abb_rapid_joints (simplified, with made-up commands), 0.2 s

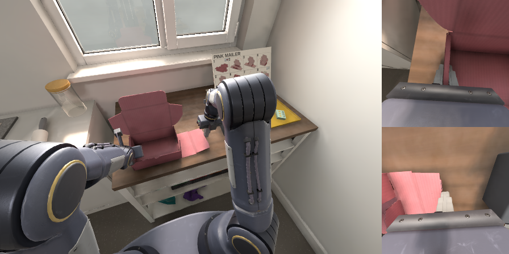R joints -33 37 -53 95 18 58 -22, 479 -248 787, 0 11 -99, 0 -99 -11, 0. L joints -64 37 -54 124 -11 1 27, 479 114 786, 60 0 -80, -1 -100 -1, 9. Torso joints 342. Base. Head -18 47. Camera 48 -25 1356, 65 -21 -73, -31 -95 0
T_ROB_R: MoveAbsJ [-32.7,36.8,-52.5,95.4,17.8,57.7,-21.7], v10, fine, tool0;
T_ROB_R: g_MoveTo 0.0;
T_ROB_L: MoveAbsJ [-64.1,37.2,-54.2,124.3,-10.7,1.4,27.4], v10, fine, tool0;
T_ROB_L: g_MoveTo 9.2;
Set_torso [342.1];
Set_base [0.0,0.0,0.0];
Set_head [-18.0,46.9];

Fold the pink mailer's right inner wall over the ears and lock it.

T_ROB_R: MoveAbsJ [-26.9,33.3,-48.1,93.3,23.0,63.5,-26.1], v150, fine, tool0;
T_ROB_R: g_MoveTo 1.1;
T_ROB_L: MoveAbsJ [-64.3,38.1,-54.4,124.9,-10.4,-0.4,27.7], v20, fine, tool0;
T_ROB_L: g_MoveTo 6.9;
Set_head [-17.8,46.9];
